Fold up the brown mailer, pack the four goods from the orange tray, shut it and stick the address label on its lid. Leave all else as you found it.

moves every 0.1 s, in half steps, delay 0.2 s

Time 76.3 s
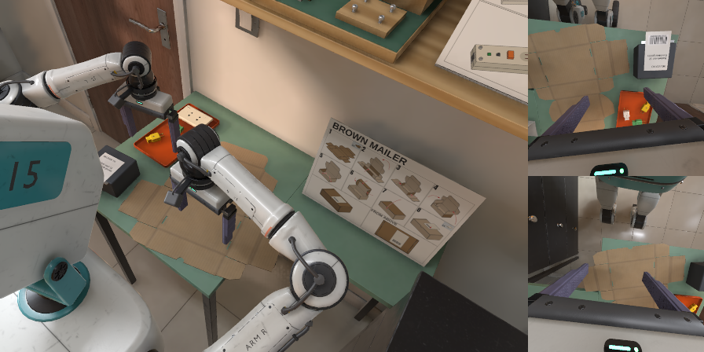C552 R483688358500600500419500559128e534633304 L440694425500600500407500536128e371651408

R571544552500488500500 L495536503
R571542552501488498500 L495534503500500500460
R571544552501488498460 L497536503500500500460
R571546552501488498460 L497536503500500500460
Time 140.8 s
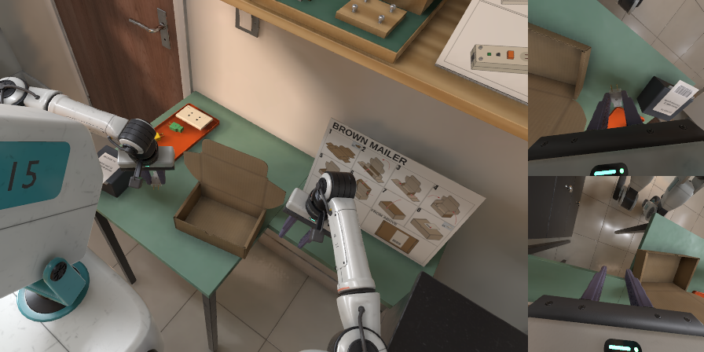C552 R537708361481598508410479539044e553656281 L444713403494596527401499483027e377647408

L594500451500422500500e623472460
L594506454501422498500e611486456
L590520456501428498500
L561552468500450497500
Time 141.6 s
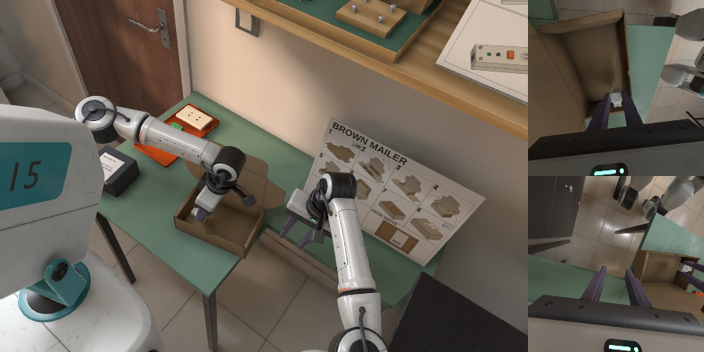C552 R537708361481598508410479539044e553656281 L478722383473596508460496408027e424648395

L499542502500502500510
L500522500500500500507
L500508500
hold
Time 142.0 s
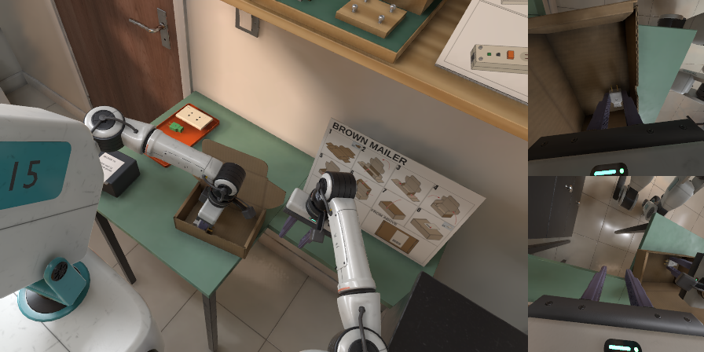C552 R537708361481598508410479539044e553656281 L478735383473596508461496408027e425654396

hold
hold
hold
hold
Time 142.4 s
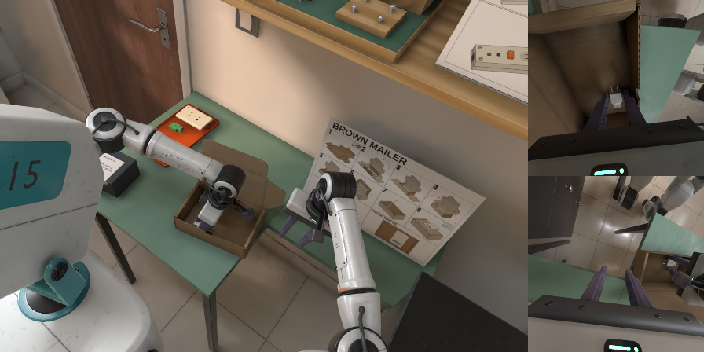C552 R537708361481598508410479539044e553656281 L478736383473596508461497408034e425655396

L499458502
L495418503
L486400507500496497500
L473404514500490494503
L444436529502474486500
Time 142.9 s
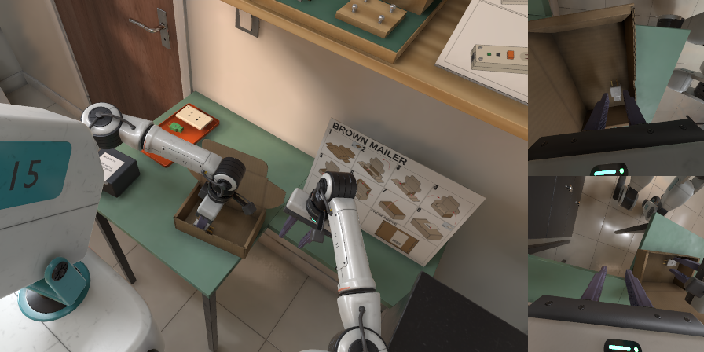C552 R537708361481598508410479539044e553656281 L478727383473596508461497408034e424650396

L416472544504458477500e365474545
L401492552503450471500
L399500551503448471500
L401502552503448471500
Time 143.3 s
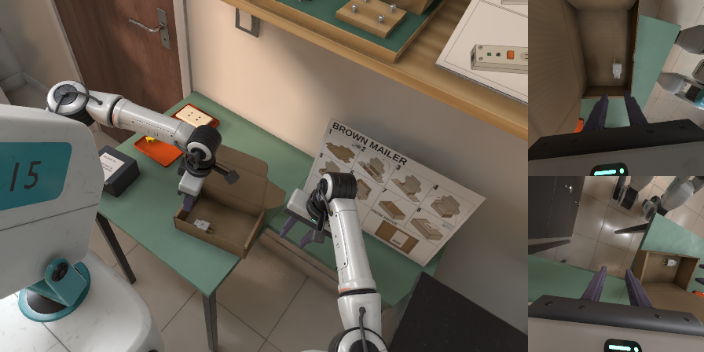C552 R537708361481598508410479539044e553656281 L466713390484598506479502402037e404642403

L405502559502452473500
L420506576503460479500
L437510593503468484500
L455512606502476488500e439522482
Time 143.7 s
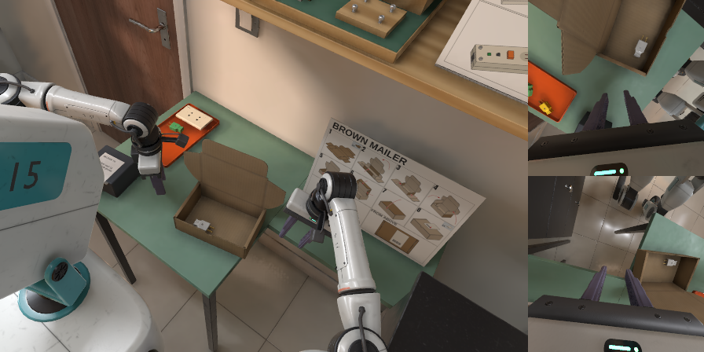C552 R537708361481598508410479539044e553656281 L444713402505600505519504402037e367646406

L468512615502484491500e469512490
L474512617502488494500
L475514616502488494500
L474514617502488494500
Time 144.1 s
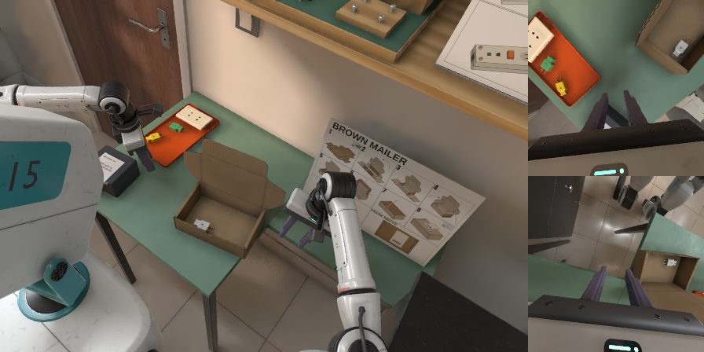C552 R537708361481598508410479539044e553656281 L434715425514599508538502407037e351651403

L474512617502488494500
L477512617504488493500
L479512608504488493500
L487508568
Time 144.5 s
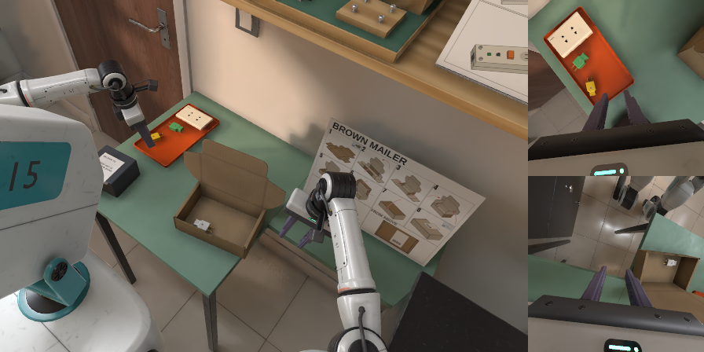C552 R537708361481598508410479539044e553656281 L428718450518598510546500411037e353654404

hold
hold
hold
hold
